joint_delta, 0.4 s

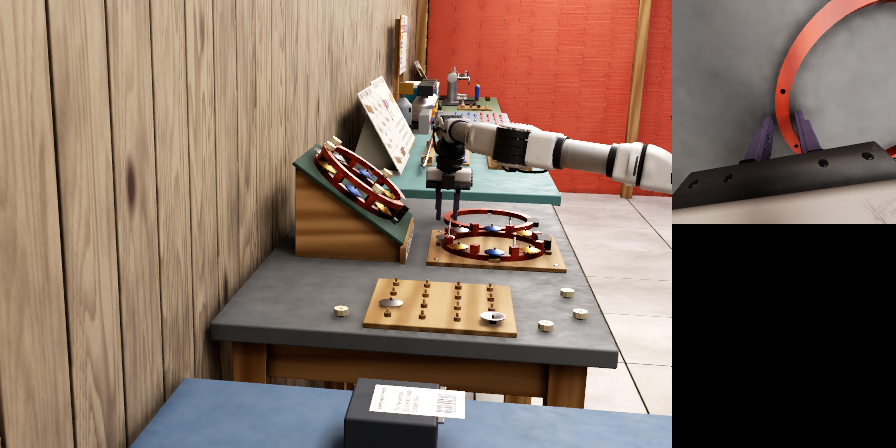R joints 18 94 95 58 84 87 18, 689 -490 13, 0 -1 -100, -100 7 0, 30. Torso joints 560. Base. Camera 797 1612 490, 8 -97 -23, -100 -9 1

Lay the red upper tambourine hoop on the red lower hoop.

R500500500500500500500470 B500500500
